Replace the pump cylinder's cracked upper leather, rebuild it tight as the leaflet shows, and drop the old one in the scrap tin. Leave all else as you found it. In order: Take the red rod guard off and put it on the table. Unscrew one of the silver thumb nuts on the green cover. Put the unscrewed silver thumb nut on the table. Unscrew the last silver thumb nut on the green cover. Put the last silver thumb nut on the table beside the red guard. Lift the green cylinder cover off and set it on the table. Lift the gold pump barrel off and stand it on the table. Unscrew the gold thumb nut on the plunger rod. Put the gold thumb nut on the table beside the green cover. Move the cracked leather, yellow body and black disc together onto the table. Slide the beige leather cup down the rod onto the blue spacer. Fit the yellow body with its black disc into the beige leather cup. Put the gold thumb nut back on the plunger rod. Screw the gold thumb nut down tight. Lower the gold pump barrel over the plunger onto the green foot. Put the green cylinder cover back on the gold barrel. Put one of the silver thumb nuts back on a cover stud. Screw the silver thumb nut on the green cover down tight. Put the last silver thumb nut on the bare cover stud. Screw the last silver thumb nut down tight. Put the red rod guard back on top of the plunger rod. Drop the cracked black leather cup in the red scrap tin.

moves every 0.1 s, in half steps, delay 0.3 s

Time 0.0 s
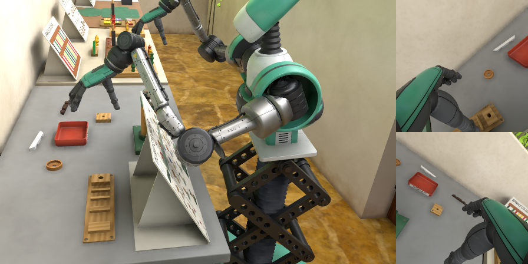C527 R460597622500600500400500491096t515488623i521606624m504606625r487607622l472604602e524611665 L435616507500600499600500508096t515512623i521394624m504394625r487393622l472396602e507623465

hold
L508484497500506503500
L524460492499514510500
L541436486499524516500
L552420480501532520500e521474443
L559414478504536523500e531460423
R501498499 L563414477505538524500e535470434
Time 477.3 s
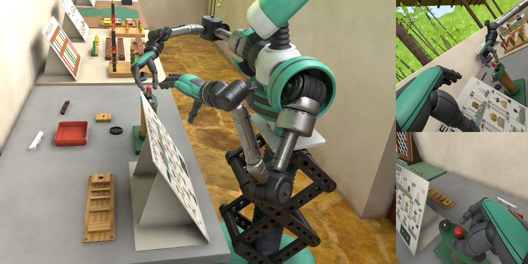C527 R466624570532580449418496443020t515523625i515572625m507544569r490542562l478540557e522592676 L496605496460580546553560440096t515512623i521394624m504394625r487393622l472396602e563654468

R500482503r500499502
R497468506l500499501
R497466506
R497472503r500499501
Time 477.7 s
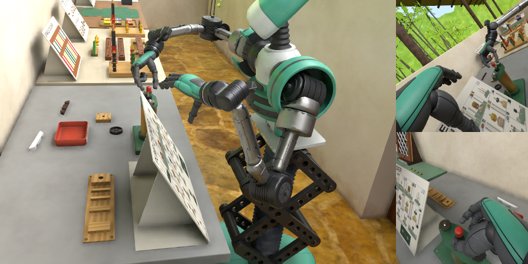C527 R466623570532580449418496443021t515522625i516572625m506544574r490541564l478540558e522591677 L496605496460580546553560440096t515512623i521394624m504394625r487393622l472396602e563654468

R499486501l501500500
hold
R500498500
hold
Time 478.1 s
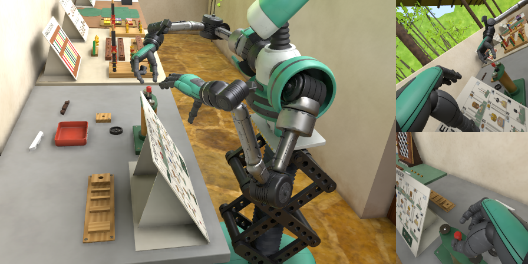C527 R465618571532580449418496443021t515522625i516572625m506544574r490540566l478539559e522590676 L496605496460580546553560440096t515512623i521394624m504394625r487393622l472396602e563654468

R496500502501498501500t500497500i500502500
R476506508512486508500t500491500i500508500
R452516516523474516500t500486500i500513500e462484467
R433530522529464525500t500486500i500513500
R423544524531458532500
R426562524529458533500
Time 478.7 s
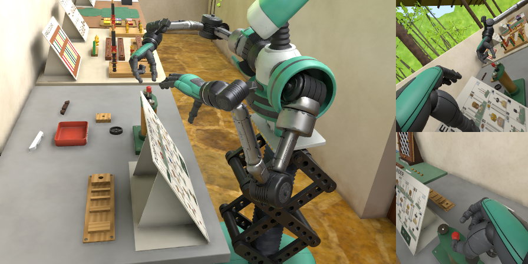C527 R461619572532584456422496437029t515517625i516577625m506544574r490540566l479539559e518589673 L496605496460580546553560440096t515512623i521394624m504394625r487393622l472396602e564654469

R433572525527462533500
R444582522521468530500
R452590519516474526500e479522478
R464596515512480522500e487522485
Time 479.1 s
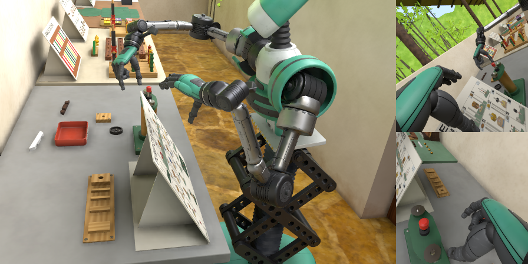C527 R445630578521596484445498416046t515505625i516588625m506544574r490540566l479539559e508590663 L496605496460580546553560440096t515512623i521394624m504394625r487393622l472396602e564654469

R472596512508484518500
R482588508505490513500
R490584505504494507500
R496564502
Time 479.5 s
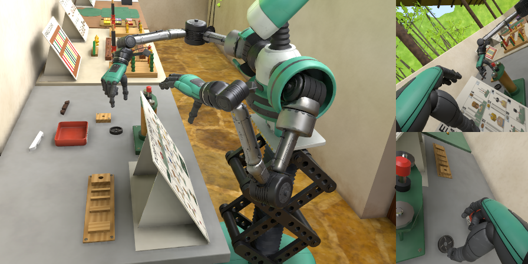C527 R435650583505600497462500407046t515505625i516588625m506544574r490540566l479539559e505596659 L496605496460580546553560440096t515512623i521394624m504394625r487393622l472396602e563654468

R499546499
R500524500499500501500
hold
hold
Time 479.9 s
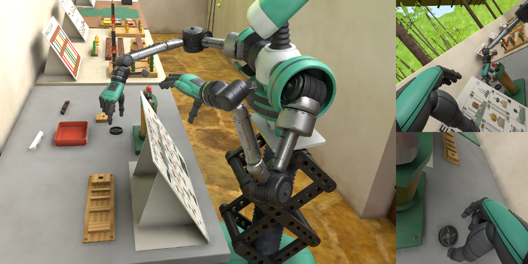C527 R433666584501600500467500406046t515505625i516588625m506544574r490540566l479539559e503602657 L496605496460580546553560440096t515512623i521394624m504394625r487393622l472396602e564654468

hold
R500518503
R499536504e497508494
R500538503
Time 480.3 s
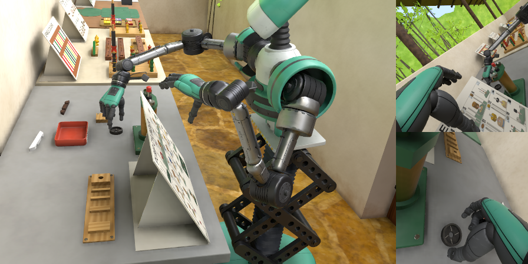C527 R433668584500600499467500406046t515505625i516588625m506544574r490540566l479539559e504603657 L496605496460580546553560440096t515512623i521394624m504394625r487393622l472396602e564654468

R500526500
R501514499
hold
hold
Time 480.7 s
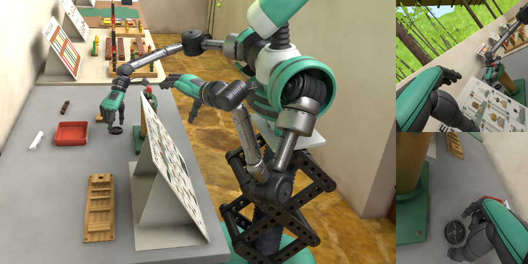C527 R433675584501600499467500406046t515505625i516588625m506544574r490540566l479539559e503605656 L496605496460580546553560440096t515512623i521394624m504394625r487393622l472396602e564654468

Rt500501500i500497500
Rt500503500i500495500
Ri500495500
Rt500503500i500495500
Rt500503500i500495500
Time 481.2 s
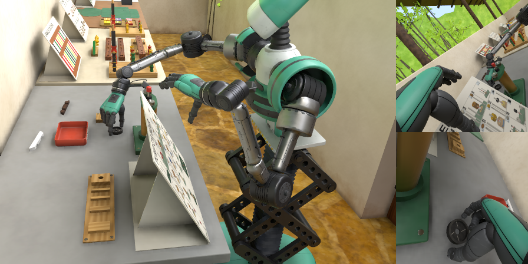C527 R433676584500600499467500406044t515506625i516585625m506544574r490540566l479539559e503605656 L496605496460580546553560440096t515512623i521394624m504394625r487393622l472396602e564654468

Rt500503500i500495500
Rt500503500i500495500
Rt500503500i500495500
Rt500503500i499495500
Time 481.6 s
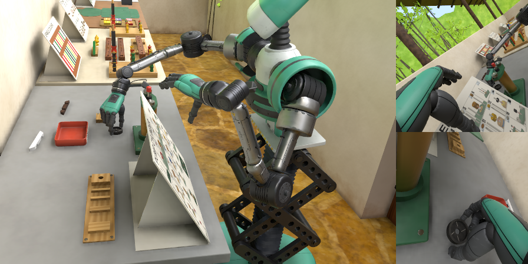C527 R433676584500600499467500406037t515509625i516579625m506544574r490540566l479539559e503605656 L496605496460580546553560440096t515512623i521394624m504394625r487393622l472396602e564654468

Rt500504500i499495500
Rt500501500i500499500
Rt500506499i501494499m500500499r500500499
R500494500t501512499i502489498m500500497r500500497l500500497
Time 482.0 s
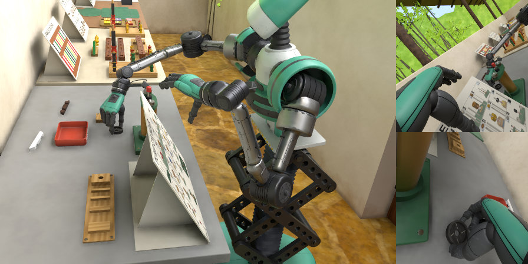C527 R433676584500600499467500406032t515512625i515574626m506544574r490540566l479539559e503605656 L496605496460580546553560440096t515512623i521394624m504394625r487393622l472396602e564654468

R500476500t501515498i502486497
R494456497500504500500m500500497r500500497l501500497
R471444490496518502500t500515498i501484497m500500497r500500497l501501498
R446442479492532503500m500500497r500500497l501501498
